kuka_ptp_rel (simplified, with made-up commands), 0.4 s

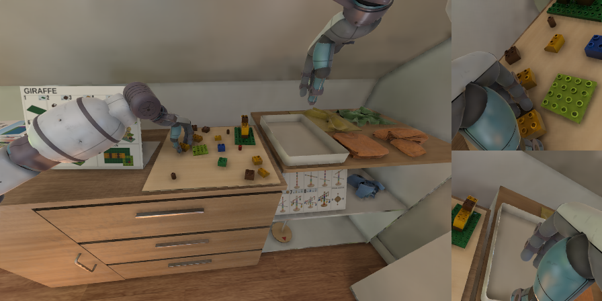R joints 148 46 -84 112 79 -90 66, 722 -122 1132, 0 0 -100, 100 0 0, 44, tips 21 26 154, 30 90 155, 5 90 154. L joints 94 62 -49 113 61 -76 34, 755 307 880, -1 0 -100, -98 18 1, 45, tips 22 -25 153, 30 -91 154, 5 -91 154. Torso joints 285. Base. Camera 262 18 1249, 79 16 -59, 20 -98 0

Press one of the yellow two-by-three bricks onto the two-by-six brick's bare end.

R: PTP_REL {A1 -0.03, A2 -0.02, A3 -0.02, A4 -0.05, A5 -0.01, A6 0.02, A7 -0.03}
L: PTP_REL {A1 0.00, A2 -0.03, A3 -0.01, A4 -0.06, A5 -0.01, A6 0.01, A7 -0.03}
L: GRIP(35.5)
L: SET_thumb({thumb_x -0.8, thumb_y -5.5, thumb_z 0.0})
L: SET_index({index_x 0.0, index_y 5.8, index_z 0.0})
L: SET_middle({middle_x 0.0, middle_y 6.8, middle_z 0.0})
